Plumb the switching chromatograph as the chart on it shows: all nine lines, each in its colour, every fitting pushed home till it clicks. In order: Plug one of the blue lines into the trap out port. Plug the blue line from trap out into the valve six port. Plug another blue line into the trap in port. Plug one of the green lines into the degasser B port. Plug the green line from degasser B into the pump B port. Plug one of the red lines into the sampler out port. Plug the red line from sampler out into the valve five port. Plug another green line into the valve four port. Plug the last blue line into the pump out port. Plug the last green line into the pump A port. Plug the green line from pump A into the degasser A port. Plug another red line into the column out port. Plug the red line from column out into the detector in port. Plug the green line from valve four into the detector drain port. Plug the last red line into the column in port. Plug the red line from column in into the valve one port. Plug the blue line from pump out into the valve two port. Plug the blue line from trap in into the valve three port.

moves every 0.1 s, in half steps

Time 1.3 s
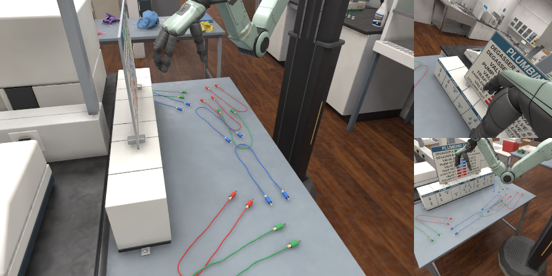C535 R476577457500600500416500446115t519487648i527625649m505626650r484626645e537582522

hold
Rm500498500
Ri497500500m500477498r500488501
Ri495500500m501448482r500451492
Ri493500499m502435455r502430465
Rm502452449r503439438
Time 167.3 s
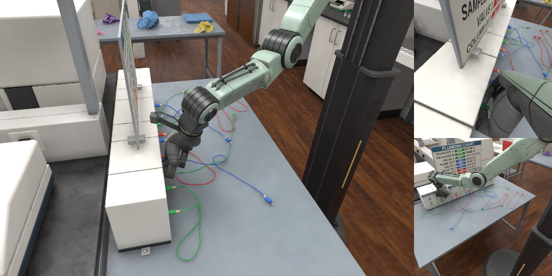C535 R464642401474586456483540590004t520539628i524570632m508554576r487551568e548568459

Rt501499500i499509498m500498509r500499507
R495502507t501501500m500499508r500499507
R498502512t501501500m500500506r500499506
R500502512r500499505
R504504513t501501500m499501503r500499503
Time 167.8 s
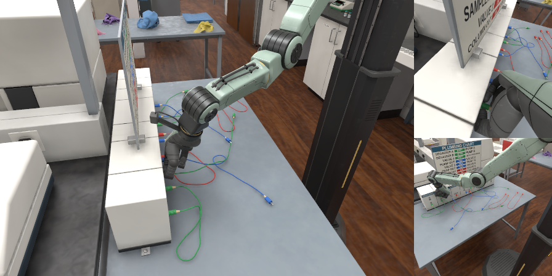C535 R464642401473586457483540590007t522538629i524575629m508552588r487549578e548568459

R508504512t501504499i500499500m500501500r500499500
R516494515t501507498i501494499m500500497r500500496
R522482516t501508497i501493498m500500497r500500497
R532466516t500503498i500497499
R538456515t499495501i499504501m500500502r500500502
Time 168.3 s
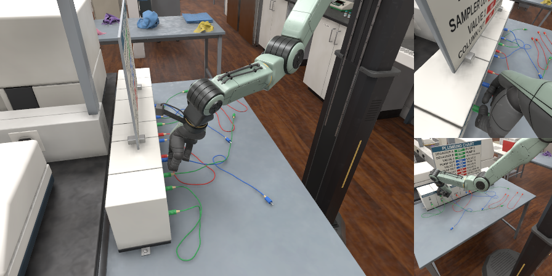C535 R467639404474586456483541590000t523545626i525570628m508552586r487549576e553575464

R533462510t500490503i499507503r500500503
R523476506t500491502i499507502m500500503r500500503
R512490502t500495501
R502498500
hold
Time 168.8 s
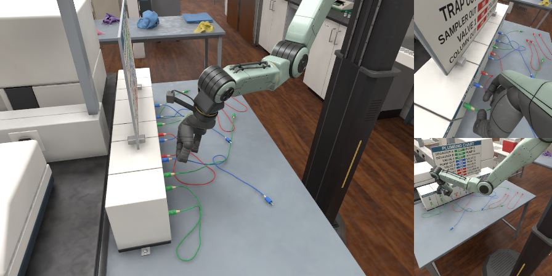C535 R473631406474586456483541590011t522535628i523578630m508552589r487548580e557579466

hold
R500500502
hold
B496500500
B485500501
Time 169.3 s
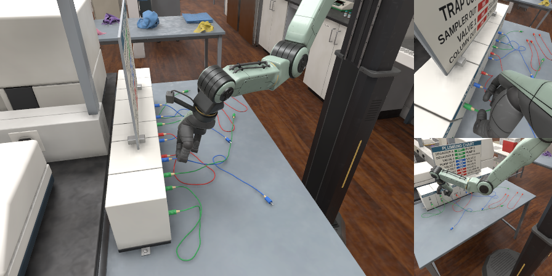C535 R474632406474586456483541590011t522535628i523578630m508552589r487549580e557579466

B472500501
B461500500
B457500500
B460500501
B470500501
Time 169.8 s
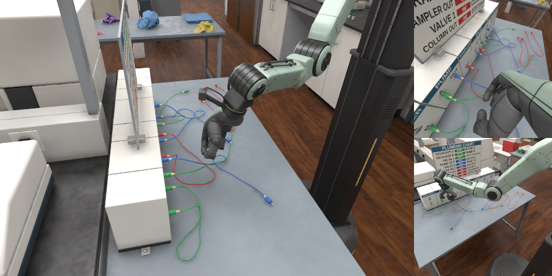C535 R494631409474586456482541589011t522535628i523578630m508552589r487549580e576579470

B484500500
hold
hold
hold
hold
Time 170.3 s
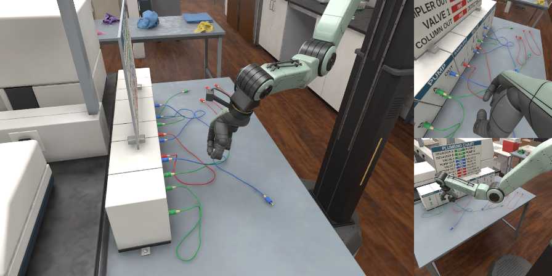C535 R497632410474586456483541590011t522535628i523578630m508552589r487549580e580579470

hold
hold
hold
R500504514500504502500
R506504534497508504500
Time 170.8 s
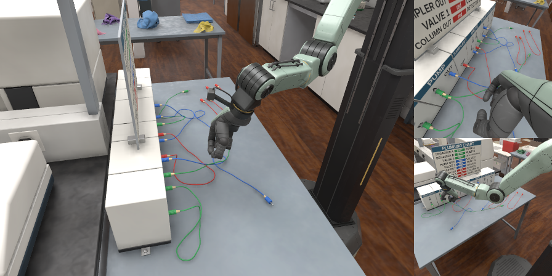C535 R497632411473586456483541590011t522535628i523578630m508552589r487549580e581579471

R517508564495516505500
R524512592494522509500
R530516607496526509500
R531518609497528508500
R533518610499528506500
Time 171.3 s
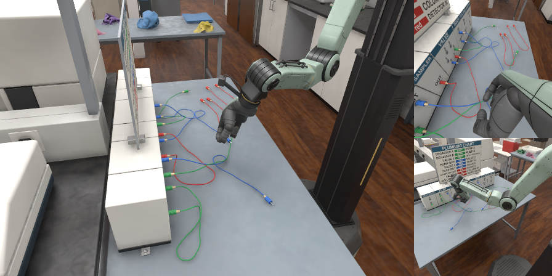C535 R503635435459581459499544590011t522535628i523578630m508552589r487549580e593591488

R535520610501528504500
R536520608502530502500
R534520608504530501500
R532520607506532499500
R530522607506532499500
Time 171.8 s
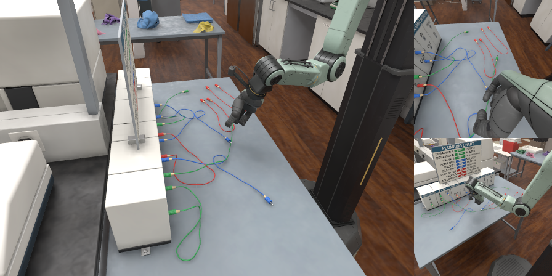C535 R511639463449581472520543588011t522535628i523578630m508552589r487549580e606598503

R528524607506534499500
R528524607509536497500
R528526607511536496500
R526526606511538496500
R524528606511540494500
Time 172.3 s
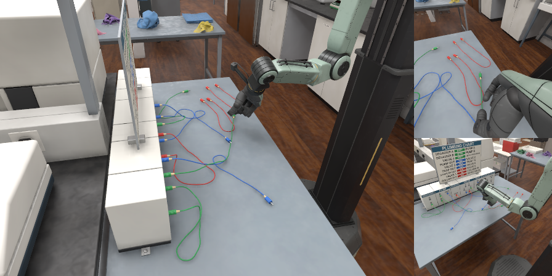C535 R520647496445583497551536578011t522535628i523578630m508552589r487549580e614600511

R526528604512540492500
R529530599512540492500
R529532590512538492500
R522538569510532488500
R513544541509524485500
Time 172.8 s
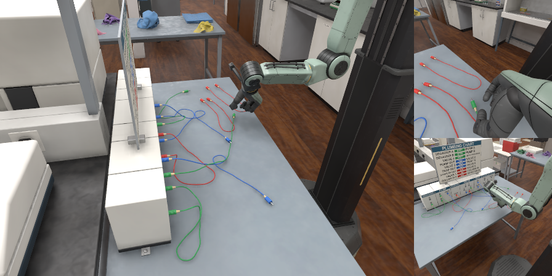C535 R528656522456587523578525558011t522535628i523578630m508552589r487549580e613600513

R505536517506514487500
R501524504503506492500
R500510500501502496500
hold
R500500500
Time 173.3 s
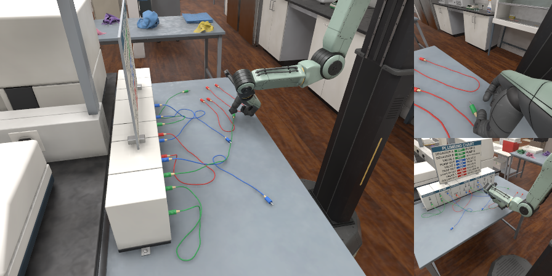C535 R528661525463589528583518553011t522535628i523578630m508552589r487549580e608599512

hold
hold
R496498499496494497500
R494492501491484492500
R489486502482468485500
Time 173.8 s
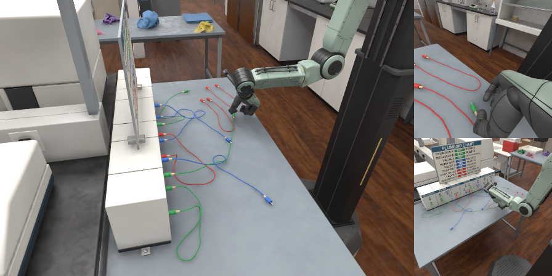C535 R528661525464591523580517557011t522535628i523578630m508552589r487549580e608599512

R484482501476454477500
R484480501474448475500
R486480501476444477500
R490482500478442478500
R494482499480440478500
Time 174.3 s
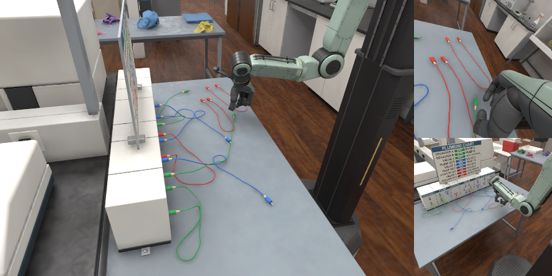C535 R525656523483598487548519586011t522535628i523578630m508552589r487549580e608599514

R494482499480438478500
R496486499480438478500
R496488499480436478500
R494488497481434480500
R494488497483434481500
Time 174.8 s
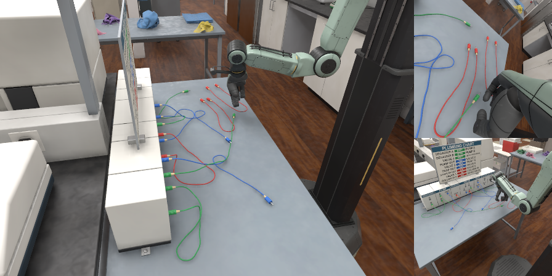C535 R525652522514594469502531595011t522535628i523578630m508552589r487549580e605599515

R494490497483434481500
R494494499481434480500
R492496497481434480500
R492496497483434481500
R492496499483434481500
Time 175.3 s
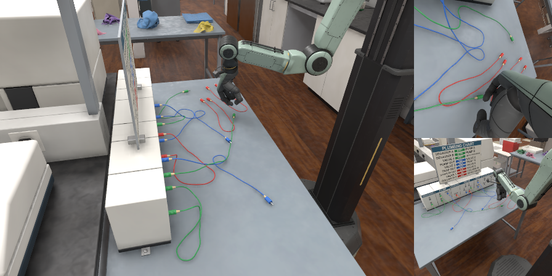C535 R525650522553581477451552570011t522535628i523578630m508552589r487549580e597597516

R492498497483434481500
R491498496483434483500
R491500496481434482500
R490502498481434482500
R490502498481436482500
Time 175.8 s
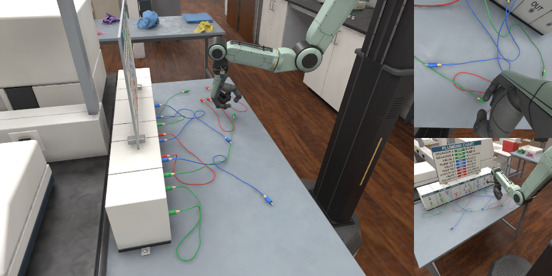C535 R523649522573568505433571520011t522535628i523578630m508552589r487549580e587594517

R489502496479436482500
R489504496477436482500
R489504496477436482500
R488506498475436481500
R488506498473436481500
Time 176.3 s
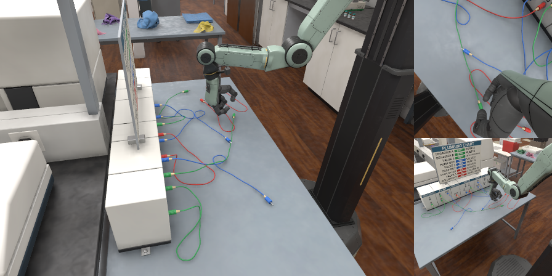C535 R520650523572559538452581466011t522535628i523578630m508552589r487549580e577589516

R488508498473438483500
R487508496471438483500
R489508496469440482500
R491508496467440482500
R492510499467442482500
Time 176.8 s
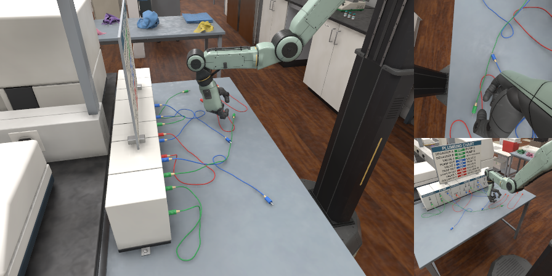C535 R516653523553562558498570428011t522535628i523578630m508552589r487549580e566583515

R492510497465442482500
R494510497461444481500
R499512496458446482500
R503512496456448482500
R507512493455448482500
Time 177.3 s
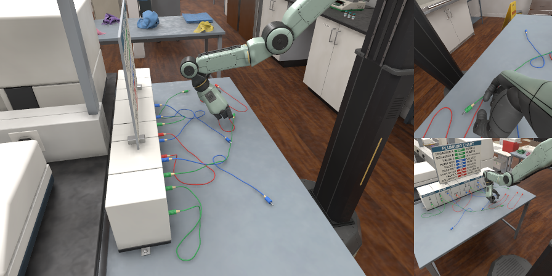C535 R514656522535574557545540420011t522535628i523578630m508552589r487549580e556575514

R511516494454452486500
R517522495455456488500
R516520499465468494500
R510516500476480498500
R506510501486490498500
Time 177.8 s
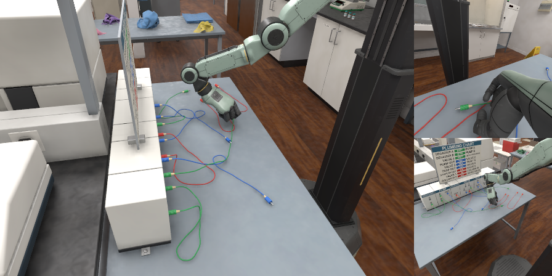C535 R517662520524590536578504437011t522535628i523578630m508552589r487549580e553572516

hold
R500500500
hold
hold
R505502507502500500500
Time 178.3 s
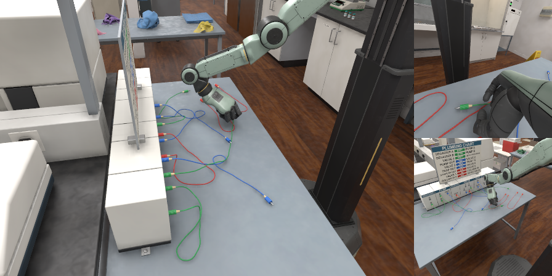C535 R518662520525591534579502438011t522535628i523578630m508552589r487549580e552572516

R509504516504500499500
R519510528505500497500
R528516537504500499500
R529522532498494502500
R523526518487488504500
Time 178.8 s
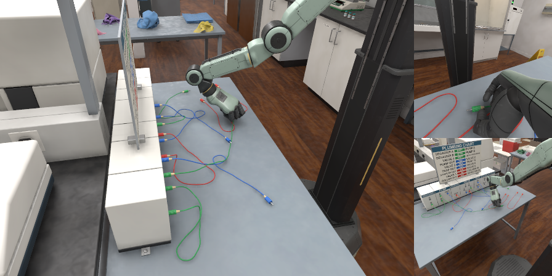C535 R523666527524590536580503439011t522535628i523578630m508552589r487549580e558577518

R515524507487488504500
R504518501493494503500
R500512500t500504500i500496500
R500506500t500505500i500495500
hold
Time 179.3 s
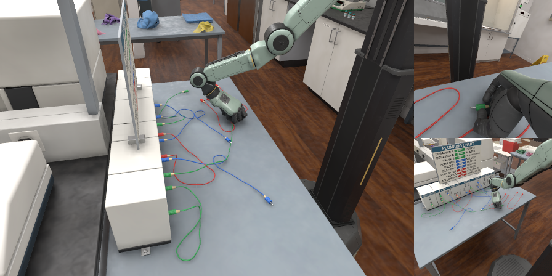C535 R525670528521593532583501444008t522537628i523576630m508552589r487549580e560578519

Ri501495500
Ri501495500
hold
Rt500502500i500495500
Rt500503500i499500500
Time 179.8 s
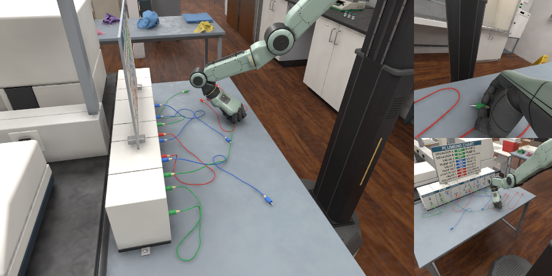C535 R525670528521593532583501444002t522540629i525570631m508552589r487549580e560579519

Rt500500499i500499499
R500500500t501503498i501497498m500500498r500500498
Rt500504497i501494497m500500496r500500496
Rt501505498
Rt501506498i501494498m500500496r500500496
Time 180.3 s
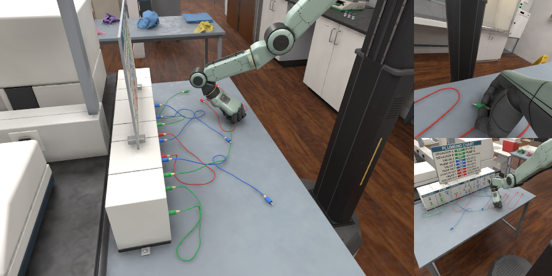C535 R525670528521593532583501444000t523541628i525568630m508552586r487549576e560578519

Rt500506498m500500496r500500497
Rt500505498i501495498m500500496r500500497
R500498500m500500496r500501497
R498494500500502498500t500506497i501494497m500500496r500501497
R496486499507506497500r500501497
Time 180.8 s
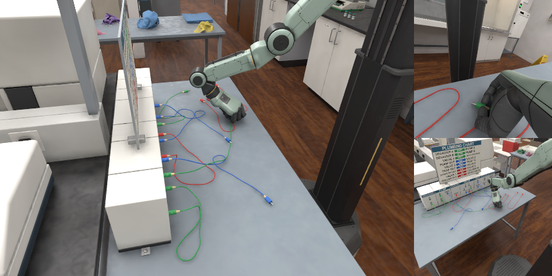C535 R525670528521592532582500443000t523542628i525567630m508553580r487549572e560578519

R490476500517510495500m500500497r500501497
R480468500527520499500t500505498i501495498m500501497r500501497
R467466500537532511500t500504499i501496498r500501498
R462468499541538522500i501495498r500501499
R460472499537540529500t500506498
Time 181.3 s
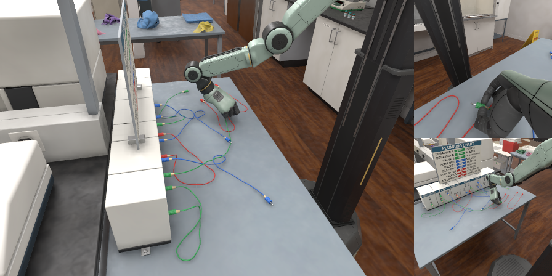C535 R518661528526583550566523429000t523542629i525567631m508554576r487551568e559578517

R462476497533540532500t500507497i501493497
R470474495529544534500t500508497i501493496
R479472492526546535500t500509496i501491495
R490472490524548535500
R499472486520552534500
